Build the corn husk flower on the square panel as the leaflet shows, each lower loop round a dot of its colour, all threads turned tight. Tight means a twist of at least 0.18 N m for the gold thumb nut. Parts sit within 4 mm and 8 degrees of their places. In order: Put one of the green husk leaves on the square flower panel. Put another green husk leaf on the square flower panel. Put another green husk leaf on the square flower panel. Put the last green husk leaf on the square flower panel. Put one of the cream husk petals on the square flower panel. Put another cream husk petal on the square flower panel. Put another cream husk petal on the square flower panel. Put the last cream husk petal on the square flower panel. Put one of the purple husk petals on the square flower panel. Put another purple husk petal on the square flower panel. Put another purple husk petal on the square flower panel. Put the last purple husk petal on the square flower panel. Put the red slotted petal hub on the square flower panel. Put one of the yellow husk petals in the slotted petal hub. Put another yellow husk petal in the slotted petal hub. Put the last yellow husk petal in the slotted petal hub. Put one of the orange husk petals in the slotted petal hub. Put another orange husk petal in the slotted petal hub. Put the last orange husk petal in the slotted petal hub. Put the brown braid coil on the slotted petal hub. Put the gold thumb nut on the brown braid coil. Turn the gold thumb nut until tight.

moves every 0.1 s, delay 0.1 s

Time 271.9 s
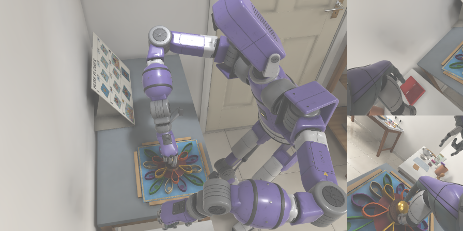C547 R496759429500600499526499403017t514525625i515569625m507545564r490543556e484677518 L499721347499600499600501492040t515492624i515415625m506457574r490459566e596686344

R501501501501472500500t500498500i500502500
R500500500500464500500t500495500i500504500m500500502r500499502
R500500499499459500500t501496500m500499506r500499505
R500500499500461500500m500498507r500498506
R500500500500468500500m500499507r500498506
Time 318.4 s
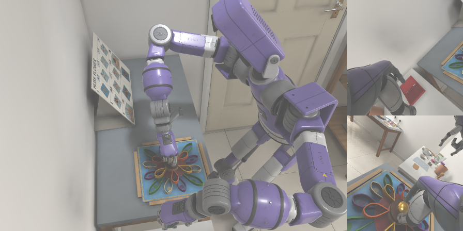C547 R496759429500600499525499403016t515525624i515568626m507545563r490543556e485674516 L499721347500600499600500492040t515492624i515415625m506457574r490459566e595688344

R499501500500483501500t499498500i500502500
R499501500501472500500t499498500i500502500
R500500500501463500500t500496500i501504500
R501500500500460500500
R500500500499460500500i500502500m500499503r500499503
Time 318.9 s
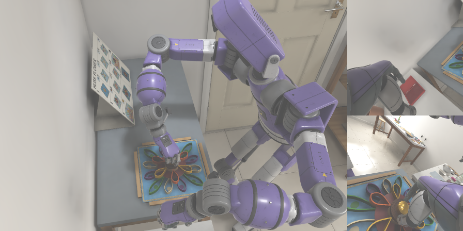C547 R496759429500600500566500425022t514522625i516572626m507545564r490542557e483686515 L499721348500600499600500492040t515492624i515415625m506457574r490459566e595688344

R500500499500467500500i499501500m500499507r500499505
R500500499500477500500t501505500i499497500m499499510r500498509
R500500500500487500500t501506500i499495500r500499507
Ri500494500
Rt500505500i500494500
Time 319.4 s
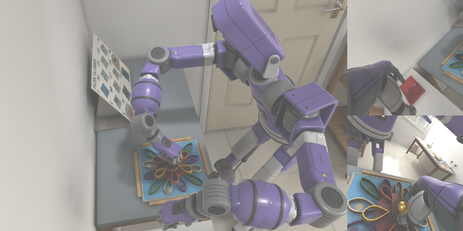C547 R496759429500600499592499462017t515525625i515570626m506543573r490540566e483692505 L499721347500600499600500492040t515492624i515415625m506457574r490459566e595688344

Rt500500499
Rt500505498i500493498r500500499
Rt501511497i501489497m500500497r500500497
Rt501516496i502485495
R500500500500502500500i502486496m500500497r500500497
R500500500500509500500m500500497r500500497
R500500500500517500500m500500497
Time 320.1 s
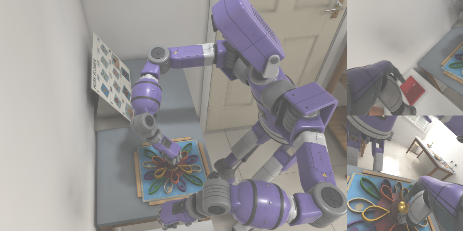C547 R496759429500600499592500461014t515527624i515567625m506544571r490540563e483691505 L499721347500600499600500492040t515492624i515415625m506457574r490459566e595688344

R500500500500528500500m500500497r500500497
R500500500500537500500m500500497r500501497
R500500501500541500500
R500500500500539500500t503515496m500500497r500501497e502471514
R500500500499532500500
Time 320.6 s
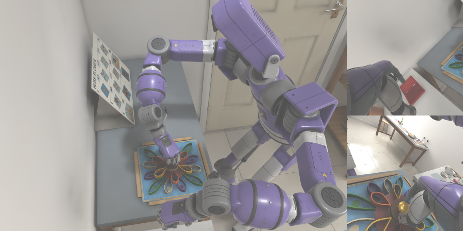C547 R496759429499600500558500418014t514527624i515567625m506544567r490541559e483686516 L499721348500600500600500492040t515492624i515415625m506457574r490459566e595688344

R500499500499523499500t503514497m500500497r500501498
R500500500500512499500
hold
Rt503515496m500501499r500501500
hold
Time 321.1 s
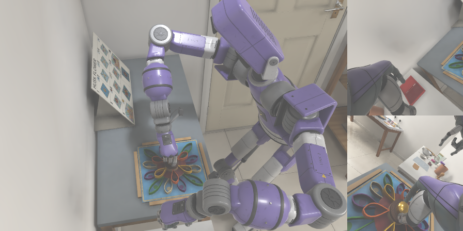C547 R496759429500600500525500403014t514527624i515567625m506544563r490542556e485675516 L499721347500600499600500492040t515492624i515415625m506457574r490459566e595689344

Rt502511497i501490497
Rt500504499i500497499
R500499500500499500500t500499500i500501500m500499501r500499500
R500500500500492500500t500498500
R500500500500483500500t500498500i500501500
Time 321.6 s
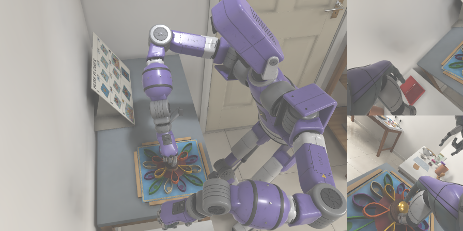C547 R496759429500600500526500403015t514526624i515568625m506544563r490543556e485675516 L499721348500600499600500492040t515492624i515415625m506457574r490459566e595689344

R499501500500472500500t500498500i500502500
R499501500500464500500t500495500i500505500m500500501r500500501
R500500500500459500500i500505500m500500506r500499505
R501499499500460500500m500499507
R501500499500468500500i500501500m500499507r500499506
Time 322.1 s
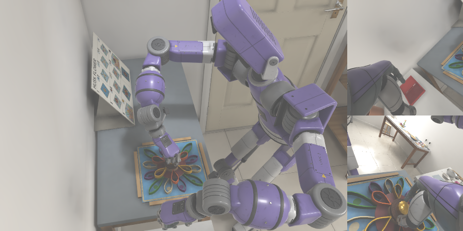C547 R495759429500600500572500431023t514521624i515573625m506543565r490542558e483689513 L499721348500600499600500492040t515492624i515415625m506457574r490459566e595689344

R500500500500476500500t500504500i500497500m500500506r500499506
R500500500500487500500t500505500i500495500m500501504
Ri500495500
Rt500504500i500495500
Rt500499500i500495500
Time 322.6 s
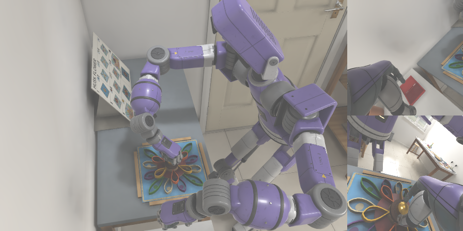C547 R496759429501600499592499462019t515524624i515571625m506543574r490540566e483692504 L499721347500600499600500492040t515492624i515415625m506457574r490459566e595689344

Ri500495500
Rt501503499i501497499
Rt501509499i501492498m500500498r500500498
Rt502514497i502487496m500500497r500500497
Rt501514497i501486496m500500497
R500500500500502500500t501514497i502485496m500500497r500500497
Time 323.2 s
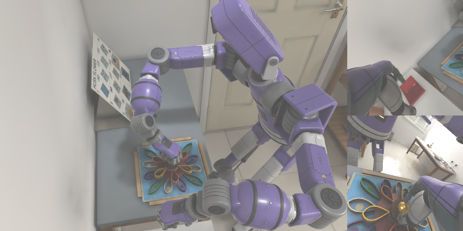C547 R496759429500600500592500462015t515525624i515567625m506543572r490540564e483692504 L499721347500600499600500492040t515492624i515415625m506457574r490459566e595689344

R500500500500509500500m500500497r500500497
R499500500500517500500m500500497
R499500501500528500500m500500497r500500497e500489522
R499500501500537500500
R500501500500541500500t503514497m500500497r500501497
